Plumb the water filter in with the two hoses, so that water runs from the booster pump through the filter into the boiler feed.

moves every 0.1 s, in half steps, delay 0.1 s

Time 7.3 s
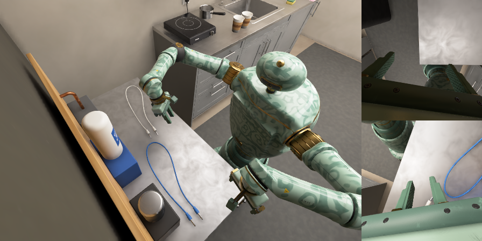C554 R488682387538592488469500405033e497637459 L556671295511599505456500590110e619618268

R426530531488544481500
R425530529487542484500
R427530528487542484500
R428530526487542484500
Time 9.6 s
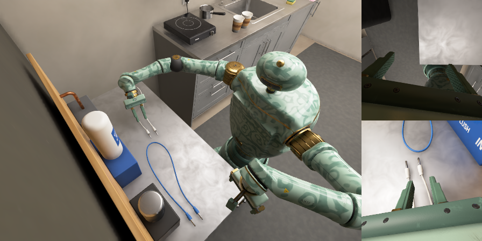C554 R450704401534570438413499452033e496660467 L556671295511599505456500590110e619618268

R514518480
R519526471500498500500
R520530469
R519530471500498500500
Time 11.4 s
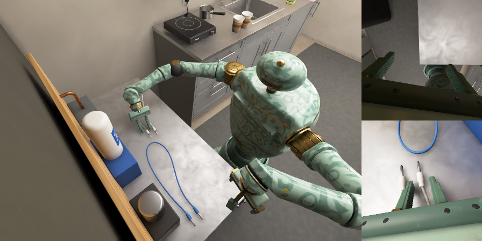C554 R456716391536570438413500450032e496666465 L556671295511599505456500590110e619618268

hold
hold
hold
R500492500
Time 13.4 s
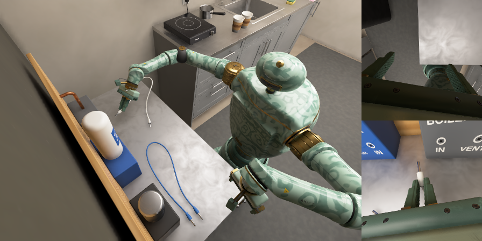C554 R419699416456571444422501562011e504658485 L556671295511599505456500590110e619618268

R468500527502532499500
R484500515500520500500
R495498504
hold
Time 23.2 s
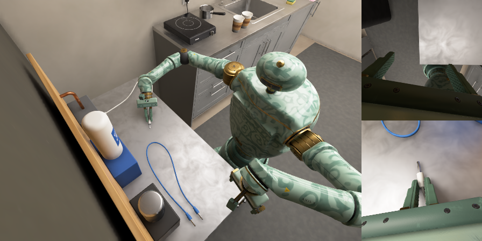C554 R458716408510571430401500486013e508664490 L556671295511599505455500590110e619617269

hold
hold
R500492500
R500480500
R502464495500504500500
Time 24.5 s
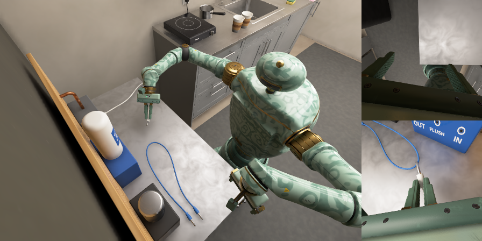C554 R460694394492571430401500511010e508657490 L556671295511599505455501590110e619617269

R519492411500548500500
R519498411500548500500
R518502414499548498500
R517510423499544498500
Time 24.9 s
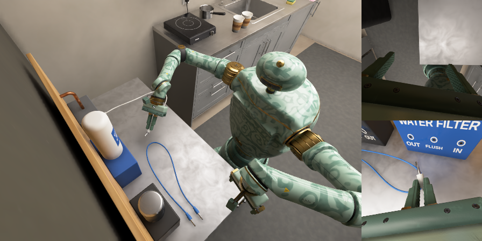C554 R464691375469572437410500544010e501653479 L556671295511599505455501589110e619616269

R514516432500538500500
R511522444500532500500
R511528455500528500500
R510526466500522500500e490500440
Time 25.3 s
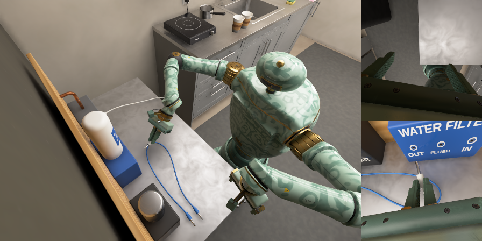C554 R467695360453572449426500568010e495652460 L556671295511599505455501590110e619616269

R507522474500516500500
R503510486500508500500
R503504497
hold
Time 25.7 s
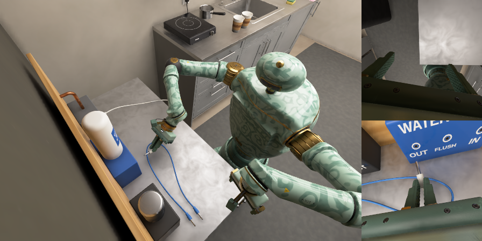C554 R468699353447572455435500576010e493652450 L556671295511599505455501590110e619617269

hold
hold
R506508504500488500500
R512520508501476502500
R516530513499466503500
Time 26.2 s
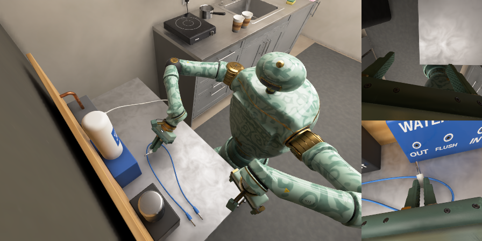C554 R469700354449572453433500574010e493653452 L556671295511599505455500589110e619617269

R517534515498458501500
R516534513497460499500
R515534511500466500500
R512530508500476500500
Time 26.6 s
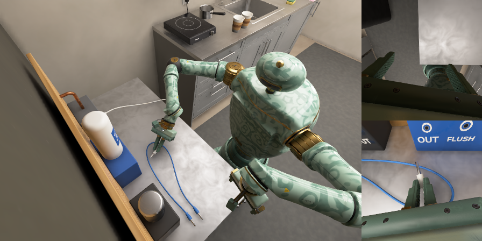C554 R472707356463571440415500552010e495659461 L556671295511599505455500589110e619617269

R507524506500486500500
R503518503500494500500
R501512502e500500500
hold
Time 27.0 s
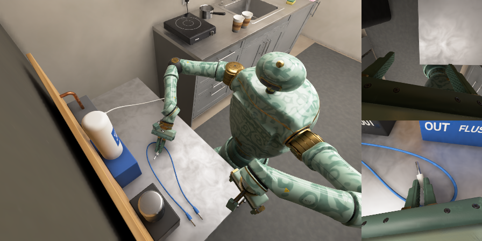C554 R474713358471571436409500541009e496662464 L556671295511599505455500589110e619617269

R500500500
hold
hold
hold
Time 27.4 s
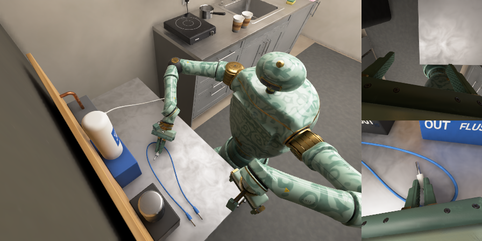C554 R474714358471571436409500541009e495661464 L556671295511599505455500590110e619617269

R503498503500500500511
R505496507
R502498506
R501502502
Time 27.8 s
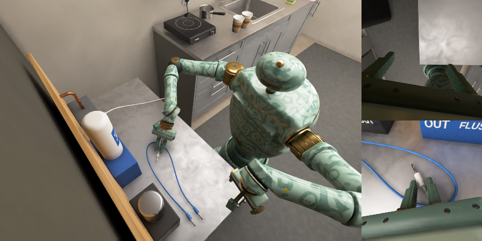C554 R474714359471571436409500541020e496661465 L556671295511599505455500590110e619617269

R499510498
R499512498
R499510498
R502506499
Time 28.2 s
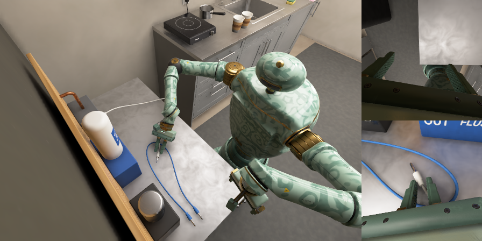C554 R474716358471571436409500541020e496662465 L556671295511599505455500590110e619617269

hold
R502506499
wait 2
R499504496
R497502493
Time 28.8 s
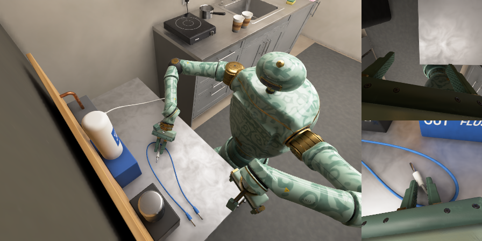C554 R474716358471571435409500541020e496663465 L556671295511599505455500590110e619617269

R498502490
hold
hold
R499502498
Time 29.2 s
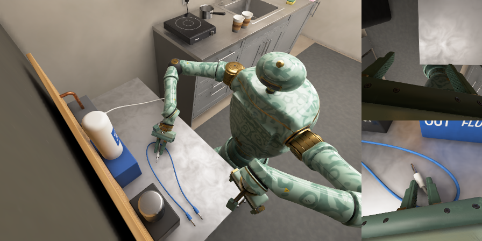C554 R474716357471571436409500541020e495663463 L556671295511599505455500590110e619617269

hold
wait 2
R499502498500500500480
hold
hold
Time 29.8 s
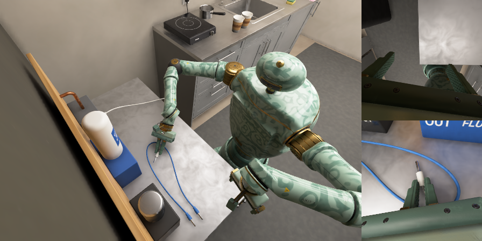C554 R474716357471571436409500541011e495663463 L556671295511599505455500589110e619617269

hold
hold
R500504500500500500500
hold
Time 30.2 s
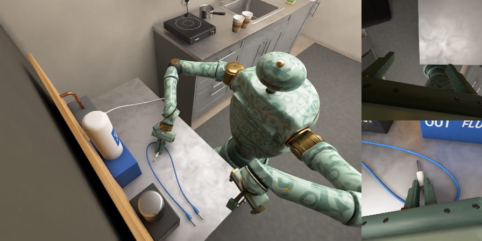C554 R473716357471571435409500541011e495663463 L556671295511599505455500589110e619617269

hold
R501494502
R501484502
R500468500500502500500
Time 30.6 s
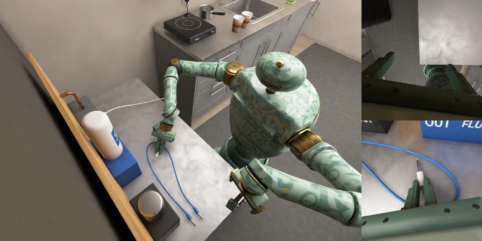C554 R473715357471571435409500541011e495663463 L556671295511599505455500589110e619617269

R497458499500506500500
R497452497500510500500
R496452495502516499500
R492456495502524499500e496470478
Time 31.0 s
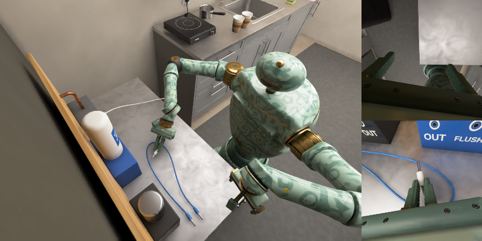C554 R473706357468571437411500546011e495659463 L556671295511599505455500589110e619617269

R489464494500530500500e495470470
R488476492500534500500
R488486492502536499500
R489492494502532499500
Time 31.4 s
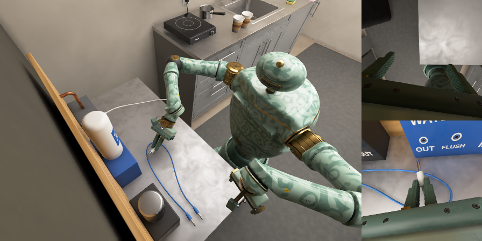C554 R470699355454572447424500566011e494653457 L556671295511599505455501590110e619617269

R492496497500526500500
R495498498500516500500
hold
hold
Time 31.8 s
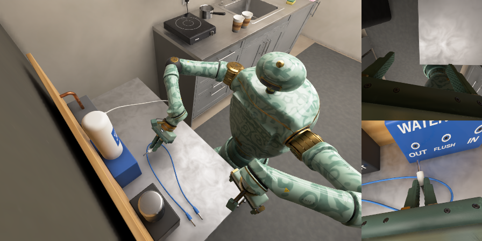C554 R468699354447572456436500577011e493651450 L556671295511599505455500590110e619616269

R503498501
R502498499
R493498494
R486500486
R480500482
R478498481
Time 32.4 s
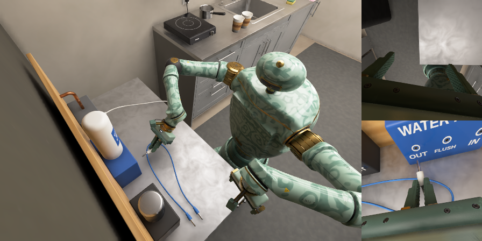C554 R467699352447572456436500577011e493651449 L556671295511599505455500589110e619617269

R478498483
R481498484
R484498487
R489498489
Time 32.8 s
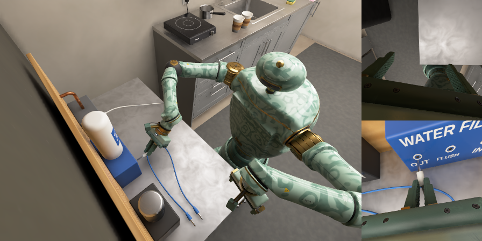C554 R462699348447572456436500577011e493652445 L556671295511599505455500590110e619617269

R491498493
R494498496
R496496495499500503500
hold
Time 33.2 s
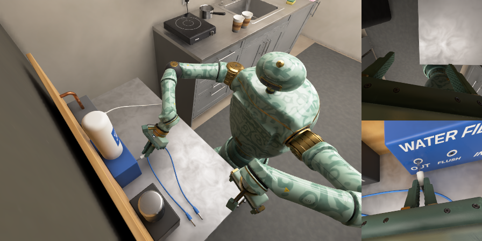C554 R460699347447573456436500577011e493653443 L556671295511599505455500590110e619617269

hold
R503498501
hold
R500500500
R499500498
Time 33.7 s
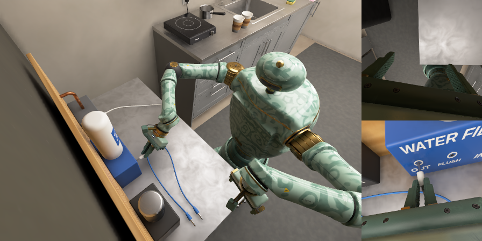C554 R459699346446572456436500577011e493653443 L556671295511599505455500589110e619617269

R496500495
R493500494
R493500494
R491498493
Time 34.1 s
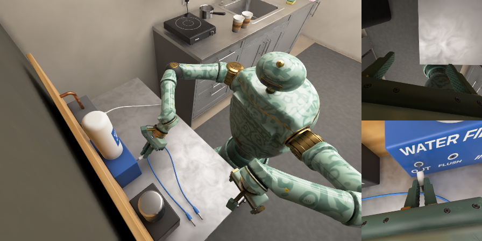C554 R458699345446572456436500577011e493653442 L556671295511599505455500590110e619617269

R488500492
R487500490
R487500490
R487500490
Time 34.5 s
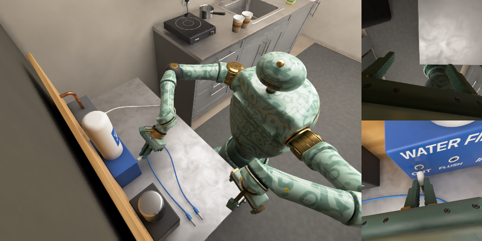C554 R457699344446572456436500577011e493653440 L556671295511599505455500590110e619617269

R484500487
R483500485
R481500484
R478500483
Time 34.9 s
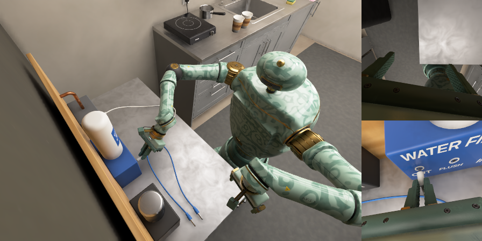C554 R456699344447573457436500577011e493653439 L557671295511599505455501590110e619617269

R481502484
R483502485
hold
hold
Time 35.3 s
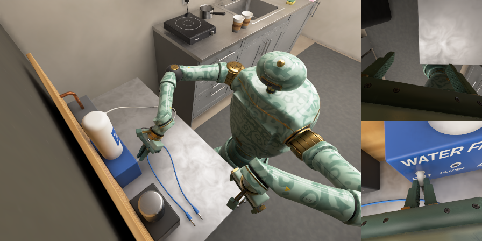C554 R455699342447573456436500577011e493654437 L557671295511599505455501590110e619617269

hold
R497500497
R503502503
R506502504
hold
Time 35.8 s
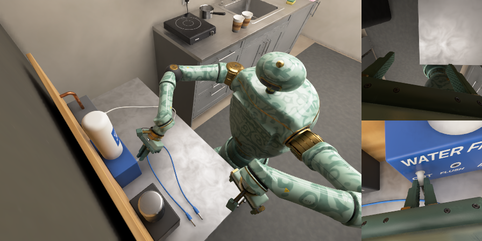C554 R455699342446572456436500577011e493654438 L556671294511599505455500589110e619617269

hold
hold
R503498501500500500500
hold
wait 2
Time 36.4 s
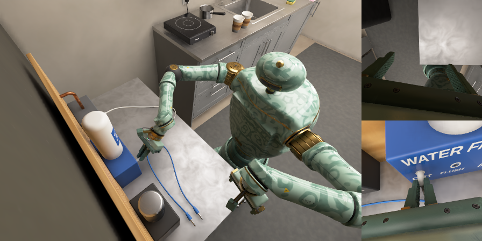C554 R455699342446571455436500577011e493654439 L556671295511599505455500590110e619617269

R503498501
hold
hold
hold
R503498501500500500522
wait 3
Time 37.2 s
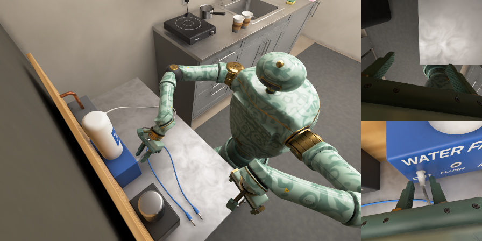C554 R455699342446571455436499577033e493654438 L556671295511599505455500590110e619617269

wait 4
R499500503
hold
R501500502499500498500
hold
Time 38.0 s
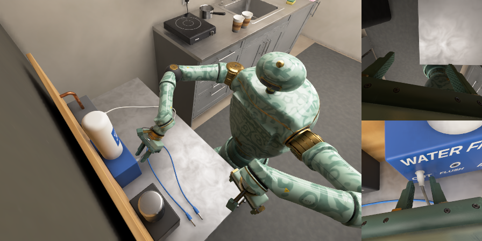C554 R454699342446571455436500577033e493654439 L556671295511599505455500590110e619617269

hold
R503496501
R506488504
R512478508
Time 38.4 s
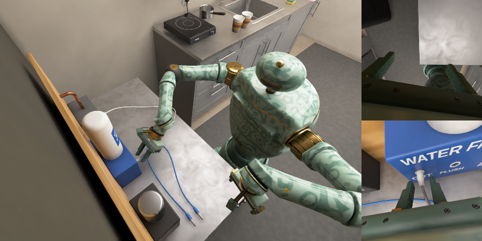C554 R455699343447572455436500577033e493654439 L556671295511599505455500589110e619617269

R521470509500498500500
R527464504500494500500
R537468490501486502500
R547476473501476502500
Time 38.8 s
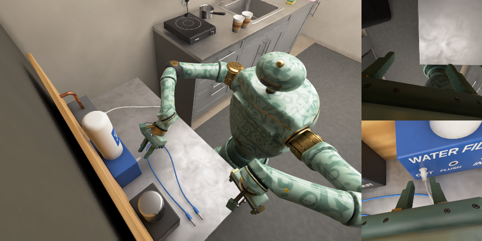C554 R460692344448571453433500575033e493650441 L556671295511599505455500590110e619617269

R558488452500464500500
R565498436500458500500
R570504426500454500500
R571506423500450500500
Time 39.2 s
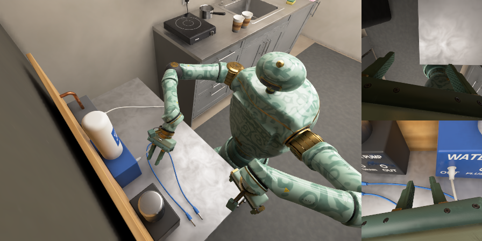C554 R473690332462571441415499553033e493650438 L556671295511599505455500589110e619617269

R571508423499450498500
R572506425497450499500
R571508428498452501500
R567510429498454501500
